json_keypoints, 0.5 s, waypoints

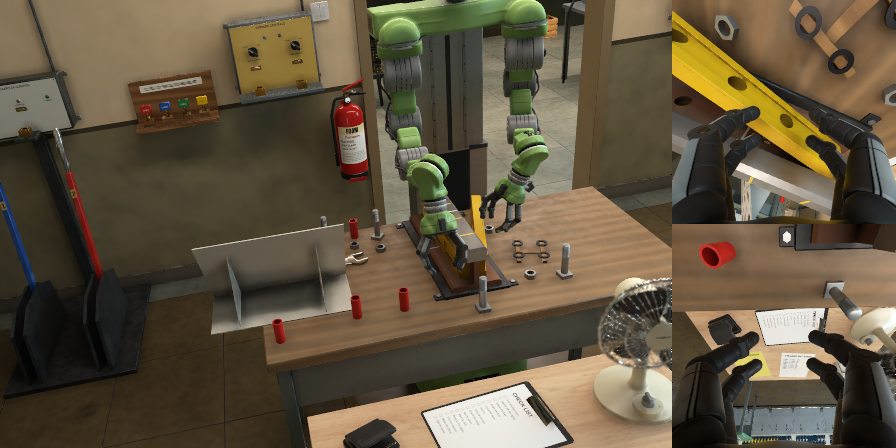R 602 -243 174, 34 1 -94, 0 100 0, 54, tips 18 -35 147, 18 35 147, -18 35 147, -18 -35 147. L 344 1 123, -13 -38 -92, 92 29 -25, 54, tips 19 35 146, 18 -35 147, -18 -36 147, -18 35 147. Base. Camera 1937 -649 1099, -87 9 -48, 16 98 -12
{"right": {"points": [560.6, -243.6, 286.7, 601.8, -280.1, 173.8, 601.4, -205.8, 174.1], "thumb": [18.5, -34.9, 146.6], "index": [18.4, 35.4, 146.6], "middle": [-18.4, 35.2, 147.1], "ring": [-18.4, -35.2, 147.0]}, "left": {"points": [359.6, 47.3, 233.0, 378.4, 12.1, 114.0, 310.5, -9.3, 132.3], "thumb": [18.5, 34.8, 146.4], "index": [18.4, -34.8, 146.8], "middle": [-18.4, -35.8, 146.6], "ring": [-18.4, 35.1, 146.6]}, "base": [0.0, 0.0, 0.000]}

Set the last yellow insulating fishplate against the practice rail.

{"right": {"points": [560.8, -243.8, 286.7, 601.9, -280.3, 173.8, 601.6, -206.1, 174.1], "thumb": [18.5, -35.1, 146.6], "index": [18.4, 35.3, 146.5], "middle": [-18.4, 35.4, 147.1], "ring": [-18.4, -35.0, 146.5]}, "left": {"points": [382.4, 69.0, 182.5, 397.8, -2.7, 80.7, 327.4, 19.0, 81.4], "thumb": [18.5, 34.7, 146.3], "index": [18.4, -34.6, 146.9], "middle": [-18.4, -35.6, 146.8], "ring": [-18.4, 35.5, 146.8]}}
